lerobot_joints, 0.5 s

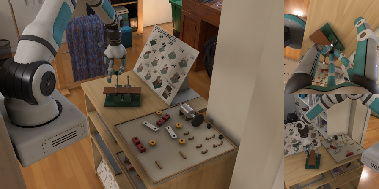R joints -34 51 82 0 48 74, 579 347 147, 0 0 -100, 77 -64 0, 12, tips 0 -13 147, 89 -29 145, 8 11 146, -9 12 147, -89 -29 145. Torso joints 742. Base. Camera -127 -704 842, 53 64 -55, 77 -64 -1
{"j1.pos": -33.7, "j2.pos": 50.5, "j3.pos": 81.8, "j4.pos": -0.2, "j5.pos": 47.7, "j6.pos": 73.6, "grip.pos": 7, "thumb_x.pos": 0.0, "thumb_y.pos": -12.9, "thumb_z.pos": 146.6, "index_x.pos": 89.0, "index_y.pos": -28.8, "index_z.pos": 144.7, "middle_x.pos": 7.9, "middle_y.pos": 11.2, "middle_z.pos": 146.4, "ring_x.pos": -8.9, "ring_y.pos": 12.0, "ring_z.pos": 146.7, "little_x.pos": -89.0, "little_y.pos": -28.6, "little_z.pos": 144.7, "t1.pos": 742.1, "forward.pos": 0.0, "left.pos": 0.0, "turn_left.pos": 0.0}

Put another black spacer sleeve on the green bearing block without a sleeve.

{"j1.pos": -33.8, "j2.pos": 51.9, "j3.pos": 81.1, "j4.pos": -0.2, "j5.pos": 47.2, "j6.pos": 74.1, "grip.pos": 0, "thumb_x.pos": 0.0, "thumb_y.pos": 2.2, "thumb_z.pos": 137.6, "index_x.pos": 88.6, "index_y.pos": -28.6, "index_z.pos": 144.8, "middle_x.pos": -1.8, "middle_y.pos": 1.0, "middle_z.pos": 138.4, "ring_x.pos": 0.1, "ring_y.pos": -1.8, "ring_z.pos": 136.9, "little_x.pos": -89.2, "little_y.pos": -28.5, "little_z.pos": 144.7, "t1.pos": 742.1, "forward.pos": 0.0, "left.pos": 0.0, "turn_left.pos": 0.0}
